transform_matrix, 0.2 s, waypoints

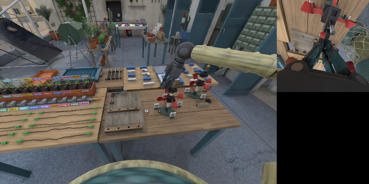R 655 -171 271, -4 30 -95, -99 -12 0, 9. Base. Camera 134 -1 677, 75 0 -66, 1 -100 0
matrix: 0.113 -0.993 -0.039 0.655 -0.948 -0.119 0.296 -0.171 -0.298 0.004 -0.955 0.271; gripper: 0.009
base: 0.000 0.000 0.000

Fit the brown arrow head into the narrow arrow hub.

matrix: 0.113 -0.993 -0.036 0.655 -0.948 -0.119 0.295 -0.171 -0.297 0.001 -0.955 0.269; gripper: 0.007
